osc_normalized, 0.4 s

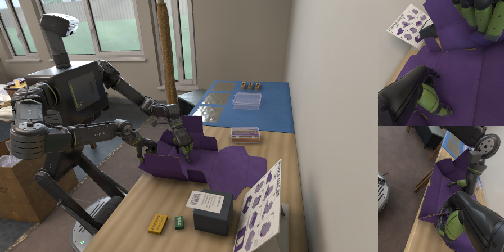R 429 -98 64, 11 -13 -99, 27 96 -9, 0, tips 15 36 106, 19 50 109, 7 45 63, -10 42 56, -22 42 51. L 535 40 15, 0 1 -100, -74 67 1, 58, tips 15 2 124, 13 -98 124, 6 -44 74, -10 -40 66, -22 -39 60. Base. Camera 904 -819 658, -31 83 -46, 95 31 -8

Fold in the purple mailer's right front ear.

[0.257, 0.008, -0.010, -0.086, -0.085, 0.010, 1.00, 0.000, 0.000, 0.000, 0.000, 0.000, 0.000, 0.000, 0.000, 0.000, -0.002, 0.008, -0.004, 0.000, 0.000, 0.000, -0.002, 0.001, 0.001, 0.000, 0.000, 0.000, 0.10, 0.000, 0.000, 0.000, 0.009, 0.012, 0.007, 0.000, 0.000, 0.000, 0.000, 0.000, 0.000, 0.000, 0.000, 0.000, 0.000, 0.000, 0.000]
